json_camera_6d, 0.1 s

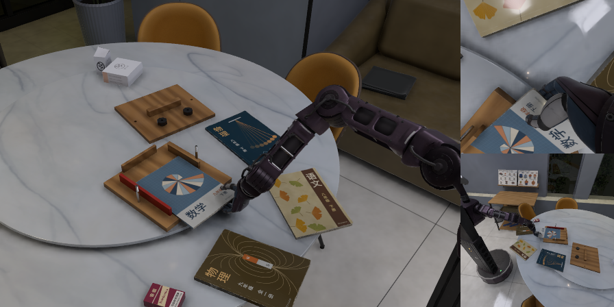R -15 118 1412, -72 -14 68, 24 87 43, 24, tips 13 21 104, 18 58 105, 3 58 105, -11 59 102, -23 62 91. Base. Camera 1020, 2 -77 -63
{"arm": {"position": [-0.015, 0.118, 1.412], "rotation": [0.652, -0.468, 0.597, 0.238, 0.873, 0.425], "gripper": 0.024, "thumb": [0.013, 0.021, 0.104], "index": [0.018, 0.058, 0.105], "middle": [0.003, 0.058, 0.105], "ring": [-0.011, 0.059, 0.102], "little": [-0.023, 0.062, 0.091]}, "base": [0.000, 0.000, 0.000]}

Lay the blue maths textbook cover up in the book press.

{"arm": {"position": [-0.003, 0.123, 1.401], "rotation": [0.653, -0.468, 0.595, 0.239, 0.873, 0.425], "gripper": 0.024, "thumb": [0.013, 0.021, 0.104], "index": [0.017, 0.057, 0.105], "middle": [0.003, 0.058, 0.105], "ring": [-0.011, 0.058, 0.102], "little": [-0.023, 0.060, 0.091]}, "base": [0.000, 0.000, 0.000]}
